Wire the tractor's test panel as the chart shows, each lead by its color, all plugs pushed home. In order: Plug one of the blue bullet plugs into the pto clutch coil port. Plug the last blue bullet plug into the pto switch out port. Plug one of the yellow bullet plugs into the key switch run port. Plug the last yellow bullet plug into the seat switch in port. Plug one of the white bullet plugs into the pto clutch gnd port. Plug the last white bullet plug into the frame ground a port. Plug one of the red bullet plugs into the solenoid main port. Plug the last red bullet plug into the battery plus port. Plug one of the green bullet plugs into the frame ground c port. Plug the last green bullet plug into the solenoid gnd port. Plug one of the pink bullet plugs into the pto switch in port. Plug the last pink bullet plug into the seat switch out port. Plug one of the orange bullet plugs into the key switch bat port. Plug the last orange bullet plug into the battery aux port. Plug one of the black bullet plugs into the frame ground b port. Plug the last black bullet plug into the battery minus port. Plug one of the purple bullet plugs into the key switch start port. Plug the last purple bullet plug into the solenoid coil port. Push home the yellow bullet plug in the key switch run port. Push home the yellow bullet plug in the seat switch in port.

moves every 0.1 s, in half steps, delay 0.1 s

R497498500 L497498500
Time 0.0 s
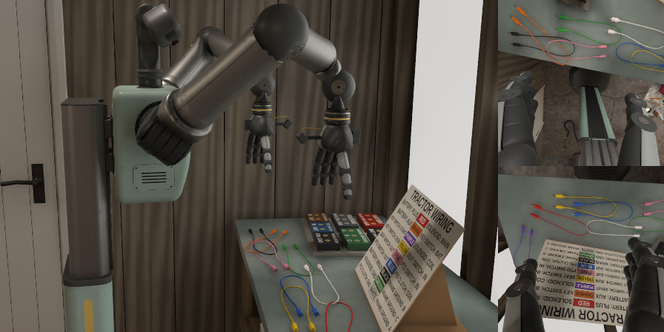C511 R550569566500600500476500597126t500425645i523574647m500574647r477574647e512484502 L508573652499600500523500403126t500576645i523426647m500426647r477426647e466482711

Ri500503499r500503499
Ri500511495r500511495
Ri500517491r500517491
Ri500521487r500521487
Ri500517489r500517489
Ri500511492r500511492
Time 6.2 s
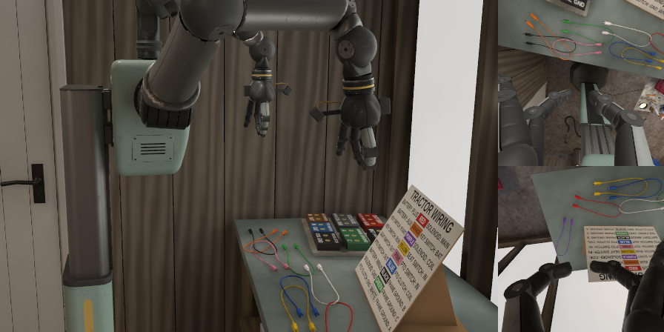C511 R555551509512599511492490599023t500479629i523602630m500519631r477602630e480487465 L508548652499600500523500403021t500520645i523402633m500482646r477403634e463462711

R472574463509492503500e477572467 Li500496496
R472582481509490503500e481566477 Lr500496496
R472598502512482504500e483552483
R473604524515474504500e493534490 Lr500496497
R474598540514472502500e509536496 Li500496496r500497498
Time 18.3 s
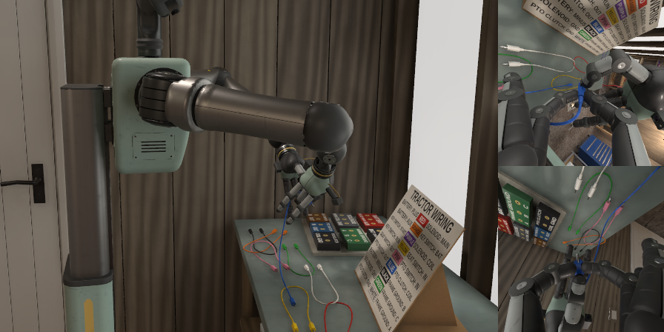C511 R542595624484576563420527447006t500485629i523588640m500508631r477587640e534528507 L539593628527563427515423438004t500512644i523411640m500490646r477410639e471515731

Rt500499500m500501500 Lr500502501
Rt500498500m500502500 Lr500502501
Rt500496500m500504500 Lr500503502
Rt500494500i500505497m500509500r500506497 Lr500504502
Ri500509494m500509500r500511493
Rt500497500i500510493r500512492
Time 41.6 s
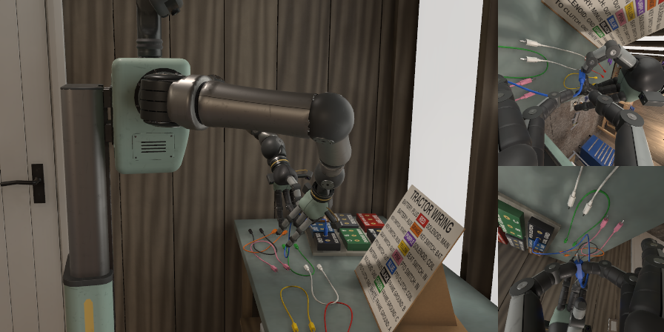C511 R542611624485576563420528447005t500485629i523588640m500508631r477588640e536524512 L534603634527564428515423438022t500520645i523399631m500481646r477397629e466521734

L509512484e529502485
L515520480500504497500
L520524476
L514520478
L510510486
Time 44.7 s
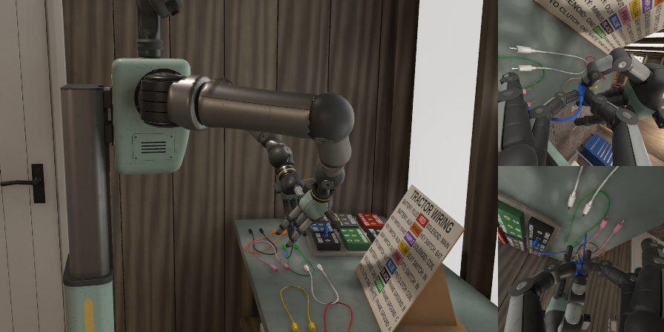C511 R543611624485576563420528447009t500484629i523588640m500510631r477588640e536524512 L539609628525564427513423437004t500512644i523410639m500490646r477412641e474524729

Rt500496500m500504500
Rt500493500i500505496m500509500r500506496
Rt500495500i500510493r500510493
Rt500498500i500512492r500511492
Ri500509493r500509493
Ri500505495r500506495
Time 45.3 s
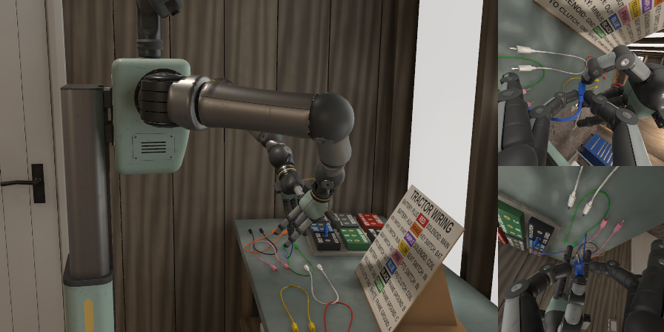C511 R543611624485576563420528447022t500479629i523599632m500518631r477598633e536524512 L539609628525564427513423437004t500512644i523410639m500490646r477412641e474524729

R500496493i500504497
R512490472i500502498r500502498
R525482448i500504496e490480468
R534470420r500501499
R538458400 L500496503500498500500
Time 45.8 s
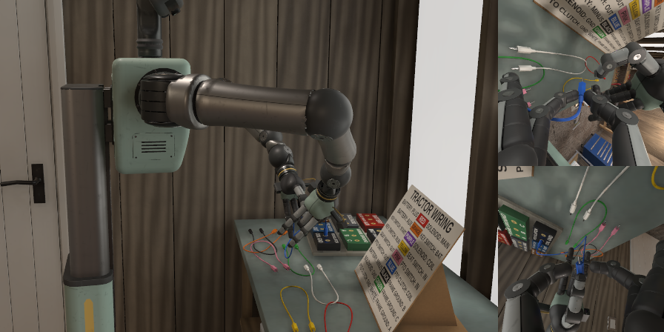C511 R548607614485576563420528447022t500479629i523601630m500519631r477602630e533520504 L539609628525564427513423437004t500512644i523410639m500490646r477412641e474524729

R533452394 L504488519500492507500
R529446395498498501500 L510478539500484517500
R526444397 L518472558499474527500
R523446404e457470445 L522468570498468533500
R516458425e468474464 L520472571497462538500
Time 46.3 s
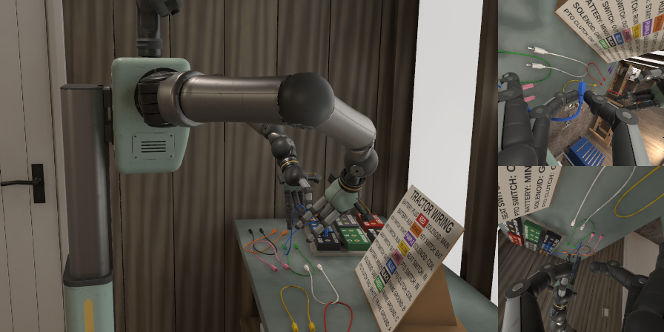C511 R556593586485576563420528447022t500479629i523603629m500519631r477602629e520512484 L543603640526568431538428442004t500512644i523410639m500490646r477413641e470519732

R510472452 L522478570499458540500
R504486478 L521486566499458540500
L520490564499456540500
L519494562499454537500
L519498562501454536500
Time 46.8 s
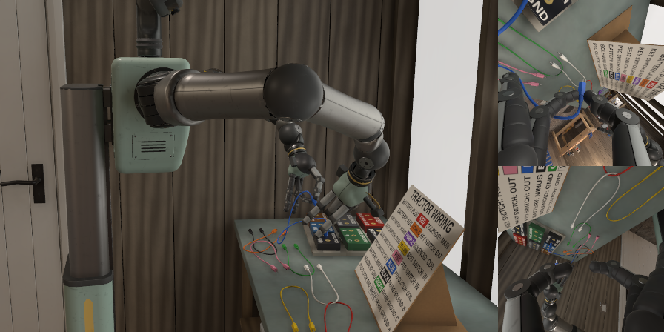C511 R558590579485576563420527447022t500479629i523603629m500519631r477602629e517510481 L549600658525577441580449469004t500512644i523410639m500490646r477413641e467516734

L518498561501452536500
L518498558500450534500
L520500560498450533500e513492494
L518502561500448532500e514490492
L519500562500448532500
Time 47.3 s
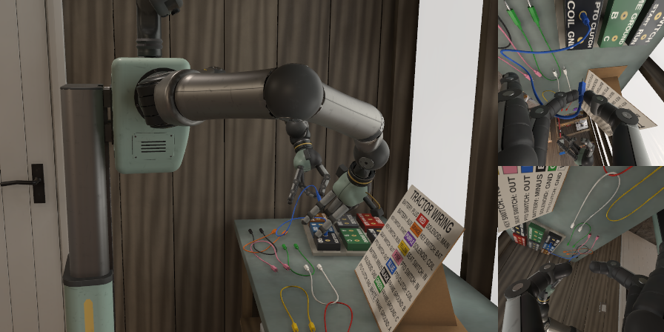C511 R557590579485577563420527447022t500479629i523603629m500519631r477602629e517510481 L555601675524585452597479512004t500512644i523410639m500490646r477413641e468514733

L519500562501448529500
L521502566501448526500
L521506566500450524500
L520520567500450524500
L518540561502454520500
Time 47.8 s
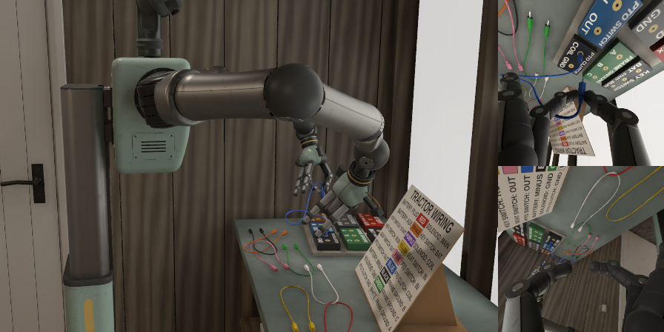C511 R557590579485577562420527447022t500479629i523603629m500519631r477602629e517510481 L561604693522590463583503556004t500512644i523410639m500490646r477413641e473514730

L513568542503464515500
L505586521501476509500
L500578507501488504500
L498552501
L497524500
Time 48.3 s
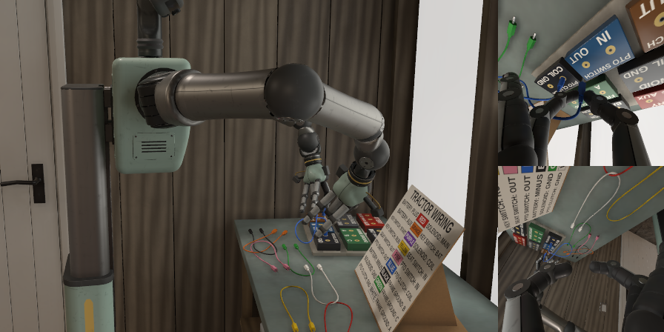C511 R558590579485577562420527447022t500479629i523603629m500519631r477602629e517510481 L563623700521593468569509572004t500512644i523410639m500490646r477413641e478524726

hold
L497498500
hold
hold
hold
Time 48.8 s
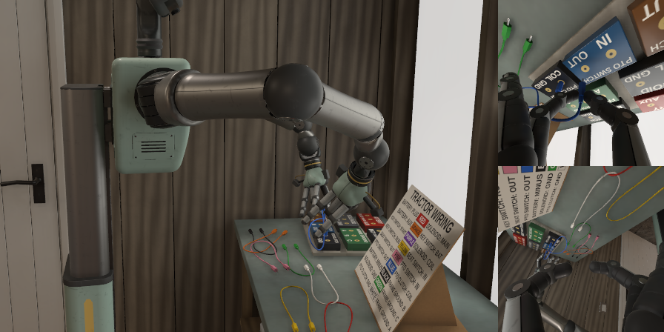C511 R557590579485577563420527447022t500479629i523603629m500519631r477602629e517510481 L563623700521593469569509572004t500512644i523410639m500490646r477413641e478524726

hold
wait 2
L497504500502498499500
L496510501
L496516501504500499500e510504493
L497518502507500500500e510504490
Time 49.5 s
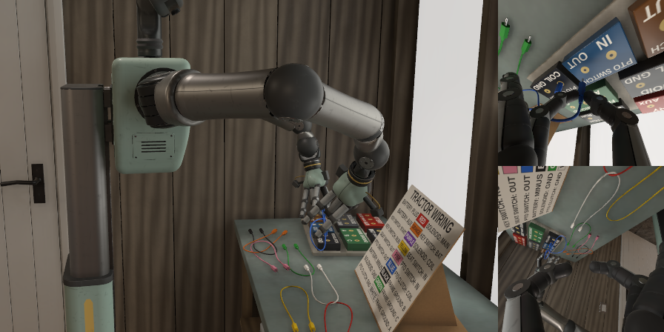C511 R557590579485577563420527447022t500479629i523603629m500519631r477602629e517511481 L563625700522593470569508572004t500512644i523410639m500490646r477413641e478525726

L497514500e513502491
L497512500e509504492
L498508501
L497508500
L497508500
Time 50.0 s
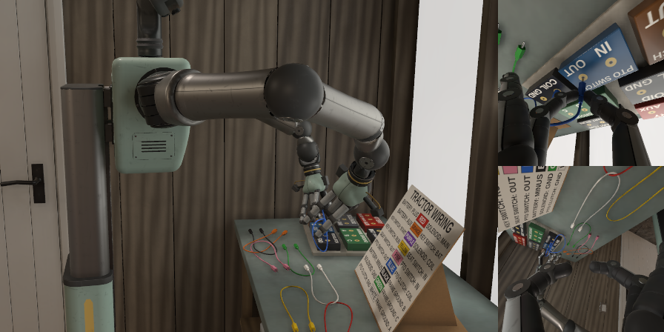C511 R557590579485577563420527447022t500479629i523603629m500519631r477602629e517510481 L563629700521594472569506572004t500512644i523410639m500490646r477413641e480526725

L497508500
hold
hold
hold
L495508503493500493500
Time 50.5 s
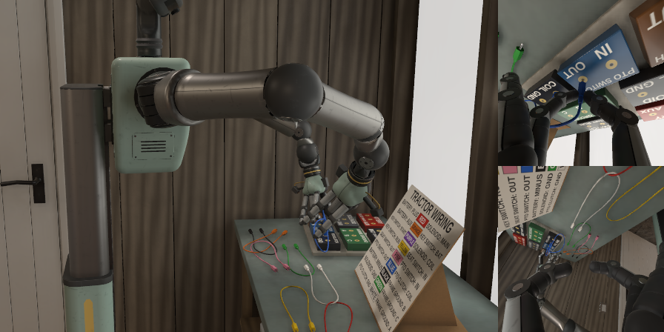C511 R557590579485576563420527447022t500479629i523603629m500519631r477602629e517510481 L563630700522594472569506572004t500512644i523410639m500490646r477413641e480526725

L493514505486500488500
L491518504490498490500
L496518501
L497520500
L497522500
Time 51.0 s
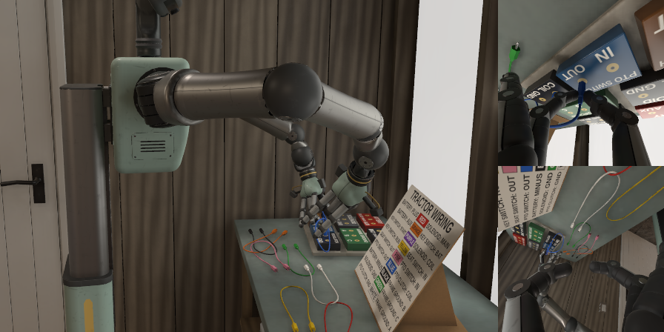C511 R557589579485577563420527447022t500479629i523603629m500519631r477602629e517510481 L562632700528590466569505572004t500511643i523410639m500490645r477413641e475529728

hold
hold
L496506501
L496500501
L496500501
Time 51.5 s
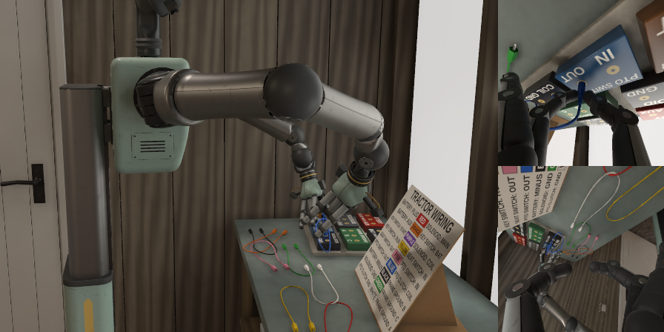C511 R557590579485576563420527447022t500479629i523603629m500519631r477602629e517510481 L562633700528590467569506572004t500511643i523410639m500490645r477413641e475530728

hold
hold
Lt500481490i500501501m500531482r500499499
Lt500493497i500501500m500511495r500499500
L497500500t500501500i500499500m500500501
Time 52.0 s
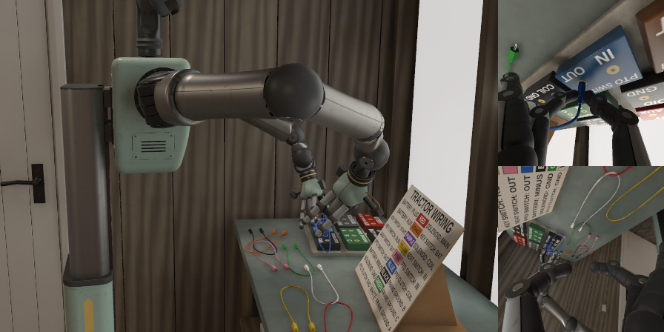C511 R557590579485577563420527447022t500479629i523603629m500519631r477602629e517510481 L562633700528590467569506572005t500512643i523412640m500489646r477414642e475529728

Lm500499500r500499499
hold
Lt500500499m500500499r500501501
Lt500502500m500498500r500502502
Lt500504500m500497500r500501501
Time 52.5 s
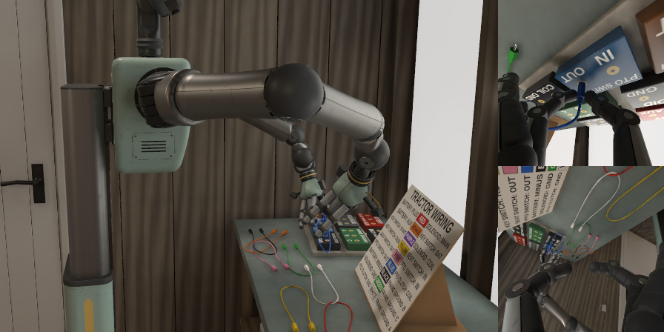C511 R557590579485577562420527447022t500479629i523603629m500519631r477602629e517510481 L562633700528590467569506572011t500515644i523410639m500486646r477414642e475530728

Lt500504500m500497500r500499500
Li500499500r500498498
Lt500502500i500493495m500498500r500493495
Lt500502501i500491493m500498500r500488491
L498494501i500492493m500498500
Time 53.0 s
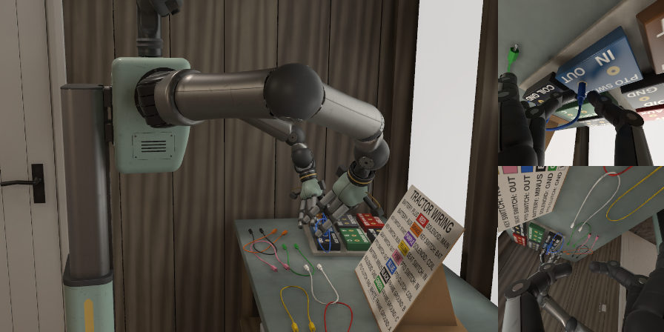C511 R557590579485577563420527447022t500479629i523603629m500519631r477602629e517510481 L562633700528590467569506573018t500519644i523404635m500483646r477409638e475530728

L493472505i500493494
L487446509t500501501r500495496
L480418509r500496497
L470402506i500498499r500496497
L458402488507498500500r500496497
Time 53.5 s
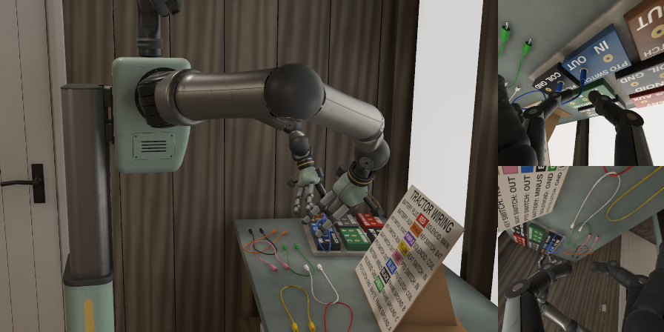C511 R557590579484576563420527447022t500479629i523603629m500519631r477602629e517510481 L557614702529590468568505573020t500520645i523397629m500482646r477403634e468522733

L447414469513496498500r500496496
L439430450519494496500r500496496e460460516
L436444440524490496500i500498498e475466510
Re504502502 L434454434527490496500i500498498r500498498
L434460429527490496500e518474490
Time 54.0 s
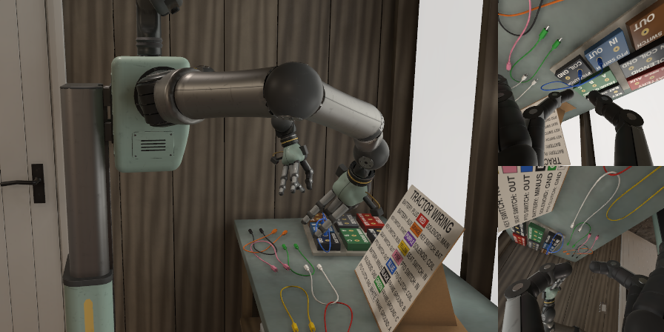C511 R557589579485576563420527447022t500479629i523603629m500519631r477602629e517510481 L543598690534593487563488577020t500520645i523399631m500482646r477403634e458512738

L433462428527490496500
L438458431524492496500
L448468446516494499500
L463480465510496500500e539466475
L480490482e523474484
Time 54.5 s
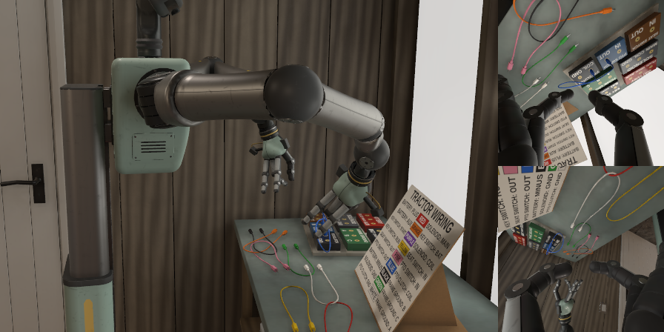C511 R557590579485576563420527447022t500479629i523603629m500519631r477602629e517511481 L528590675537593506557472577020t500520645i523399631m500482646r477404635e467504732

hold
hold
hold
hold
B500501494
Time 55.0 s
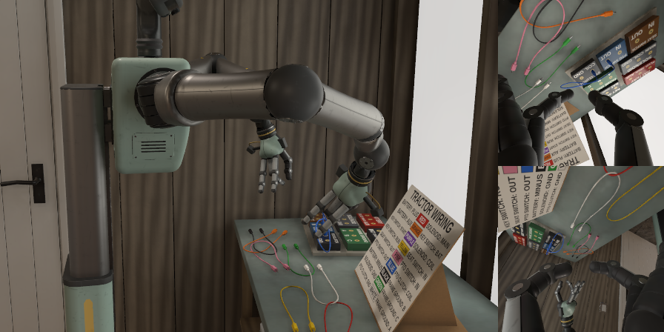C511 R557590579485577562420527447022t500479629i523603629m500519631r477602629e517511481 L528590674537593506557472577020t500520645i523399631m500482646r477404635e468502731

B499503485
B499506473
B499508463
B499510453
B498512445
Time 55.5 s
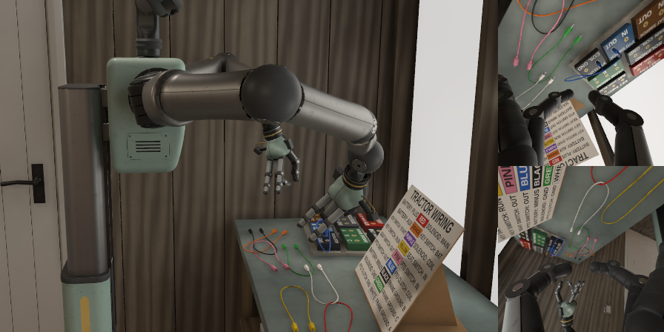C511 R554590567492577564414527456022t500479629i523603629m500519631r477602629e502511475 L535590665537593502566472570020t500520645i523399631m500482646r477404635e482502729

B498513438
B498514432
B498516426
B498517423
B498517421
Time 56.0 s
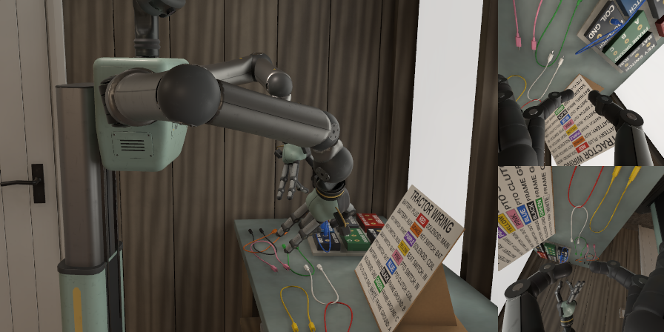C511 R539590542509576564406527480022t500479629i523603629m500519631r477602629e466511466 L547590641536593493582472551020t500520645i523399631m500482646r477404635e513502716

B498516422
B498516422
B498516426
B498515430
B498513437
